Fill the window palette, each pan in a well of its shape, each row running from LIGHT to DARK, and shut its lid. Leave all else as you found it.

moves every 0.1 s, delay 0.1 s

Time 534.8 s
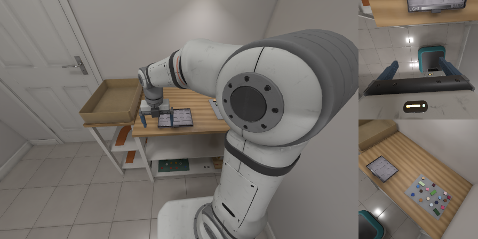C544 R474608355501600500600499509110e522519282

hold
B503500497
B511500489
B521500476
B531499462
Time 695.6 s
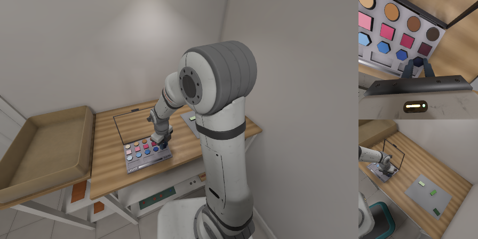C544 R476650355500600500559500581026e511525301

hold
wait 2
R500492500
R502483502
R509476511500501500500
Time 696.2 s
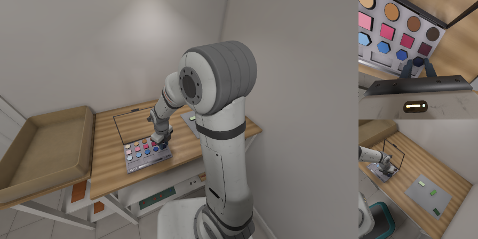C544 R477650355500600500559500581032e511524300

R518475522500504500533
R528481535500507500500
R534488542500510500500
R537495546500512500500
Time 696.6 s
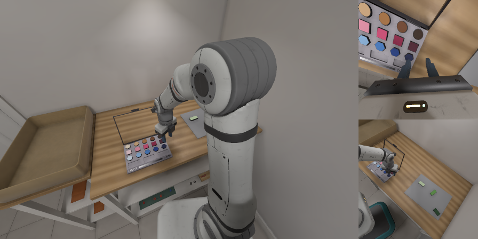C544 R483640364500600500563500578044e516523299

R537498547500514500500
R538499547500514499500
R538500548500514499500
R538500547501514499500
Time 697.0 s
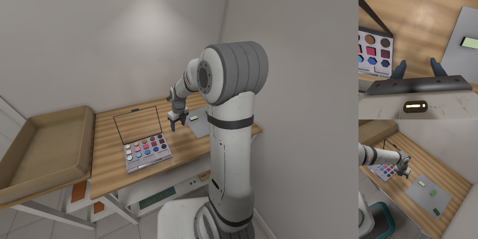C544 R498639382499600499576501565065e519527309

R537501546501514500500
R535504545501512500500
R533507542500509500500
R527511534500506499500
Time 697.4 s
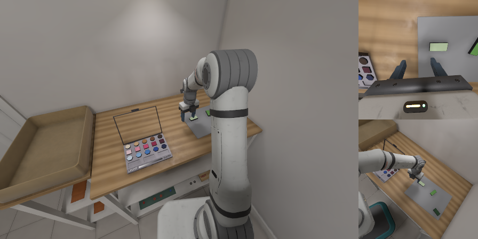C544 R513639401499600500587501549065e524533322

R520514524501504499500
R511514514
R505511507
R501506502500500500500
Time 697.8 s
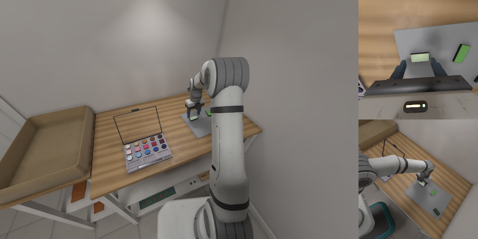C544 R522644412500600500590500543065e527539331

hold
hold
hold
hold
R501504500
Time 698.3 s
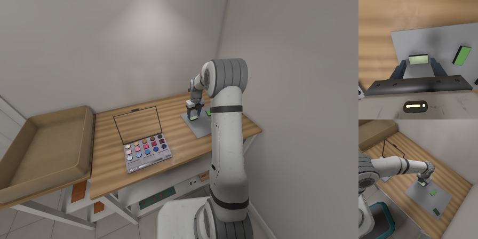C544 R522646412500600500590500543065e527540333

R501508500
R501510500
R500508500
hold
